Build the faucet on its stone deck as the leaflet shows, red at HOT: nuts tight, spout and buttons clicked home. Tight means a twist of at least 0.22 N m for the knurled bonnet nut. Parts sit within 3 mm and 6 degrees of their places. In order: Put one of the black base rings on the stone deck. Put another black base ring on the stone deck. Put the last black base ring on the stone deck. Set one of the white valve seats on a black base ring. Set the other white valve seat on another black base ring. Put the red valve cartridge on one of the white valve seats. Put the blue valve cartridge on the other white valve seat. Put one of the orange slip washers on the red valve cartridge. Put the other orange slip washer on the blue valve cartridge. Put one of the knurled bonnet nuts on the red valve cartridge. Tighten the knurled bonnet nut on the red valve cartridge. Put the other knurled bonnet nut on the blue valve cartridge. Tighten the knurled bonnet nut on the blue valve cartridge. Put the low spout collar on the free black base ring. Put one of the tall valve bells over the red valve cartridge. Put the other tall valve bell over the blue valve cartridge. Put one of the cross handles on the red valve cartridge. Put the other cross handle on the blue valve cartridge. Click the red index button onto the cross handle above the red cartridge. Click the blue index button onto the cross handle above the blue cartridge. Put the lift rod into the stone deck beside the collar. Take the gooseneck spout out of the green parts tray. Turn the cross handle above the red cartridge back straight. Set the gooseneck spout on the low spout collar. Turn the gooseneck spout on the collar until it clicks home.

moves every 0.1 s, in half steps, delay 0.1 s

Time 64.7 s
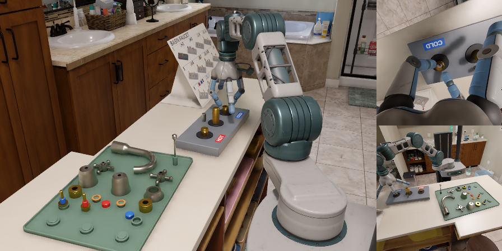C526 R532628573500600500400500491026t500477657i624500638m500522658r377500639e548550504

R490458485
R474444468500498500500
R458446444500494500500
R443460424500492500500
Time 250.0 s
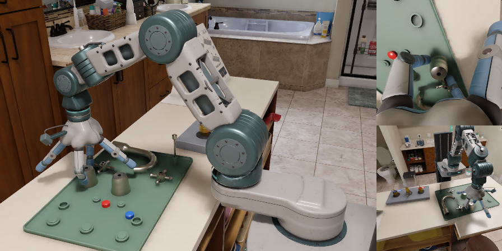C526 R428637468500600500495500600058t500461658i624500638m500538658r376500638e488540443

hold
Rt500509500m500491500
Rt500512500m500488500
Rt500509500m500491500
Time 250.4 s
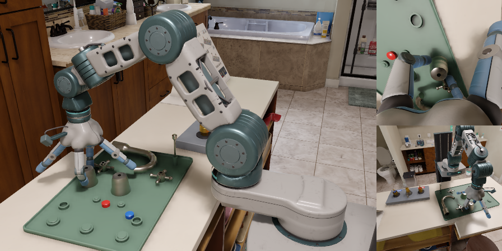C526 R428637468500600500495500600050t500465658i624500638m500535658r376500638e488540443

Rt500504498i499500501m500494498r501500501
Rt500506496i496500503m500489494r504500503
Rt500511494i493500506m500481491r507500506
Rm500482492
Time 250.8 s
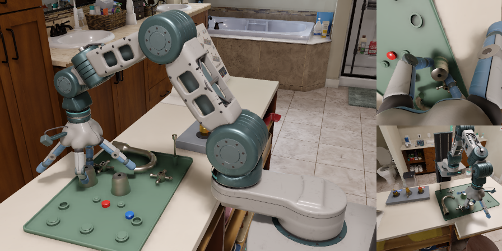C526 R428637468500600500495500600039t500470657i622500640m500529657r378500640e488540443

Rt500512496i493500505r507500505
Rt500511496i493500505r507500505
Ri493500505r507500505
Ri493500505r507500505
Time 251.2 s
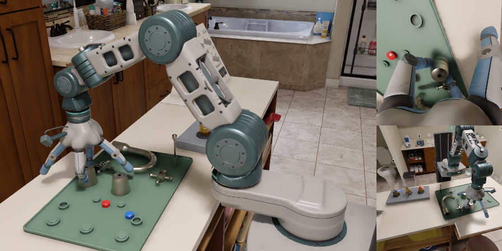C526 R428637468500600500495500600038t500471656i614500646m500529656r386500646e488540443

R500494500i493500505m500482492r507500505
R500478500i493500504r507500504
R504458502i493500504r507500504
R514434507e530480503
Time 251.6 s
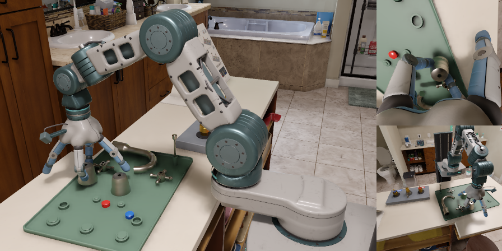C526 R428634468500600500495500600038t500471656i606500652m500528656r394500652e489540443

R528420519i494500503r506500503
R553424537
R573440550
R586460559i497500501r503500501
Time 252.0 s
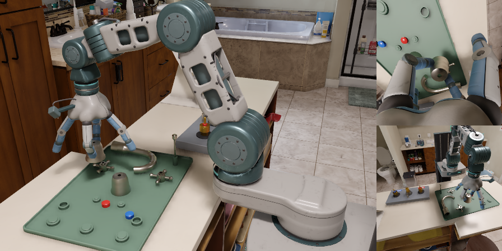C526 R436619474499600500495500600038t500471656i600500655m500528656r400500655e498535443

R591474564
R592484565
R595486564
R595486564
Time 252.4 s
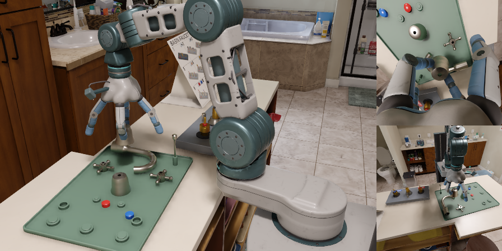C526 R456614487499600500495500600037t500472656i597500656m500528656r403500656e511530446

R593486563
R593486563
R593486563
R592486565
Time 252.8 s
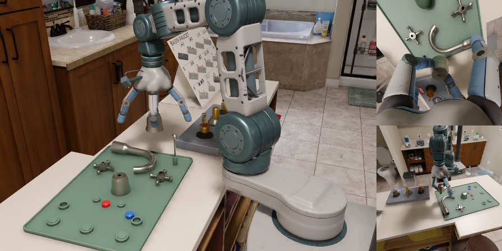C526 R476611501499600500495500600037t500472656i597500656m500528656r403500656e522528449

R592488565
R593488563
R590488561
R583490557
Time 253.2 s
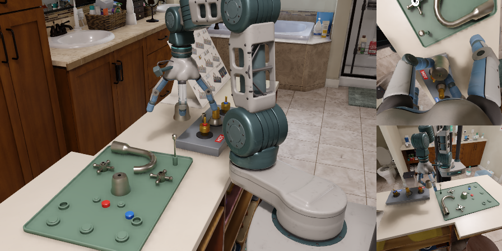C526 R496608515500600500495500600037t500472656i597500656m500528656r403500656e531528454

R571494549
R555502538
R538510527
R519512515
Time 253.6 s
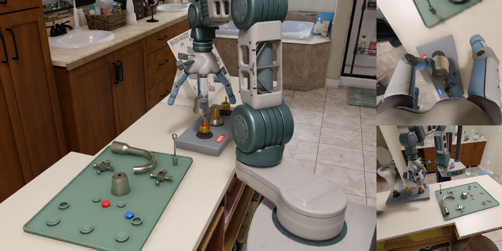C526 R510608525500600500495500600037t500472656i597500656m500528656r403500656e536528459

R507510504
hold
hold
hold
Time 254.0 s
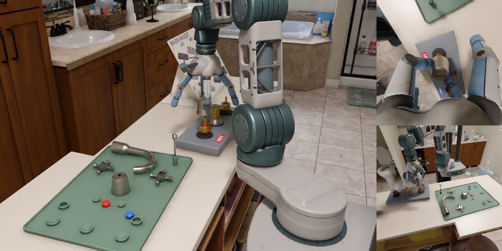C526 R511610526500600500495500600037t500472656i597500656m500528656r403500656e537528460

hold
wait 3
R502512501
R504524500
R504526500
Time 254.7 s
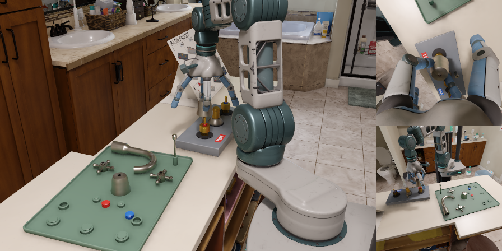C526 R511611526500600500495500600037t500472656i597500656m500528656r403500656e536528461

R501524498
R500532500
R500540500
R500540500
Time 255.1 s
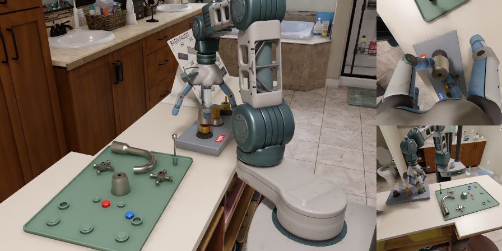C526 R512618526500600500495500600037t500472656i597500656m500528656r403500656e536529462

R500538500
R500532500
R500526500
R500522500
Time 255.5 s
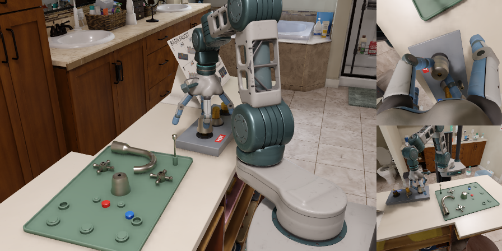C526 R512626526500600500495500600037t500472656i597500656m500527656r403500656e535529465

R500520500
R500512500
hold
hold
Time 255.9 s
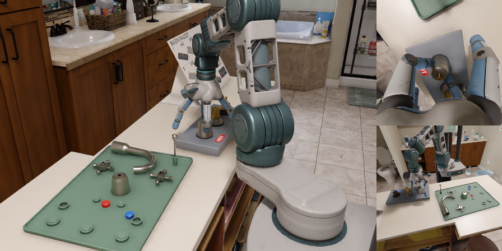C526 R512629526500600500495500600037t500471656i597500656m500528656r403500656e534530466

Rt500505498m500491497
Rt500499500m500499500
Rt500498500m500502500
Rt500496500m500504500
Rt500493500i508500496m500508500r492500496
Rt500492501i514500492m500509501r486500492
Rt500495501i520500488m500507501r481500488
Ri517500489r483500489
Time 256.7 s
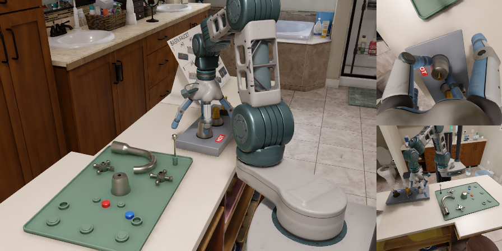C526 R512629526500600500495500600051t500464657i603500653m500534657r397500653e534530467

R500490500i514500490r487500491
R500474500r491500493
R498450499i505500495
R498424499r497500497
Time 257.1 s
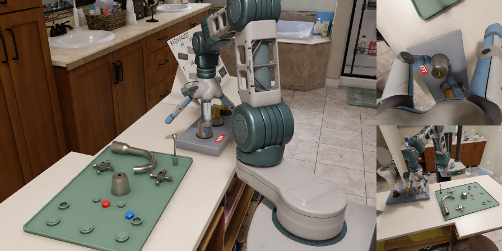C526 R512627526500600500495500600057t500462657i621500641m500538657r379500641e534530465

R487412486r498500498
R470416463i501500499
R448442441
R433480426
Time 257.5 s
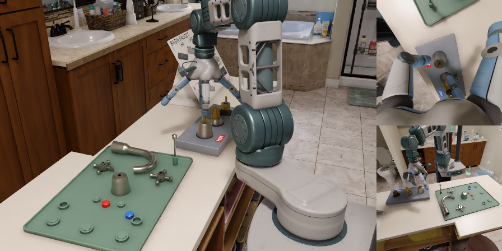C526 R509610523500600500495500600057t500462657i623500638m500538657r376500638e536528457

R425510419
R424522417e486498463
R425524415
R427526416
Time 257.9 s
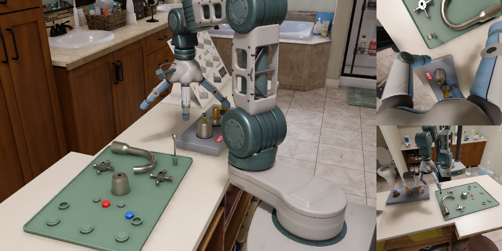C526 R494609506500600500495500600057t500462657i624500638m500538657r376500638e533527447

R426526418
R426526418
R426526418
R426524418
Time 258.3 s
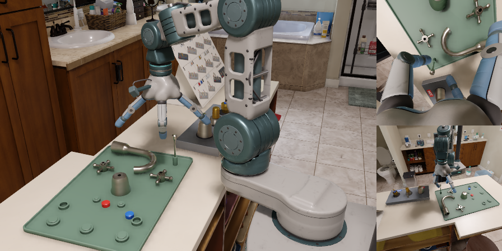C526 R478615488500600500495500600057t500462657i624500638m500538657r376500638e528527440

R426524418
R429526420
R435526427
R445524437
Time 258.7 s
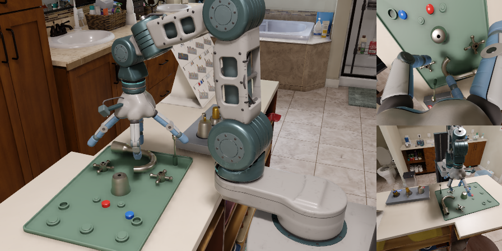C526 R463620470500600500495500600057t500462657i624500638m500538657r376500638e519527436

R459524453
R474526473
R487520486
R496512495
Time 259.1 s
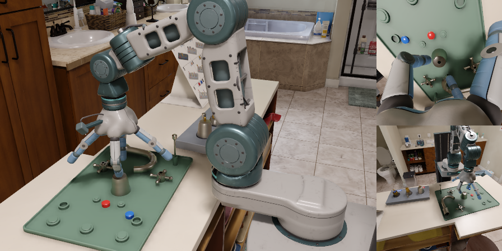C526 R453626459500600500495500600057t500462657i624500638m500538657r376500638e512528433

hold
hold
hold
hold
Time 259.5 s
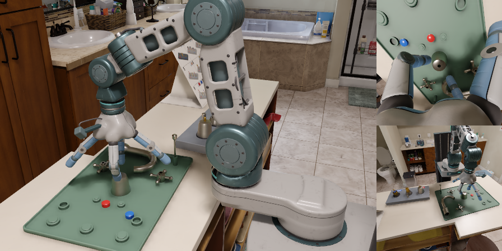C526 R453627459500600500495500600057t500462657i624500638m500538657r376500638e511529433

hold
hold
R500512500
R500524500
R498534499
